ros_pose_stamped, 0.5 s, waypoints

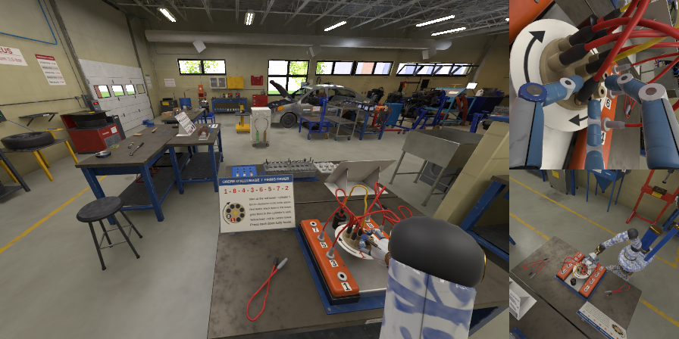R 618 -161 176, 89 10 -45, 30 -86 41, 31, tips 0 -24 147, 20 12 147, -20 12 147. Base. Camera 29 174 753, 86 22 -46, 25 -97 0
pose: {position: {x: 0.6183, y: -0.1608, z: 0.1761}, orientation: {x: 0.815, y: 0.243, z: 0.517, w: 0.096}}
gripper: {position: 0.0308}
thumb: {thumb_x: 0.0000, thumb_y: -0.0237, thumb_z: 0.1468}
index: {index_x: 0.0201, index_y: 0.0116, index_z: 0.1466}
middle: {middle_x: -0.0201, middle_y: 0.0117, middle_z: 0.1466}
base: {forward: 0.0000, left: 0.0000, turn_left: 0.000}

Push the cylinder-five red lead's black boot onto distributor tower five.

pose: {position: {x: 0.6208, y: -0.1602, z: 0.1750}, orientation: {x: 0.818, y: 0.242, z: 0.512, w: 0.098}}
gripper: {position: 0.0300}
thumb: {thumb_x: 0.0000, thumb_y: -0.0222, thumb_z: 0.1468}
index: {index_x: 0.0192, index_y: 0.0111, index_z: 0.1466}
middle: {middle_x: -0.0192, middle_y: 0.0112, middle_z: 0.1466}
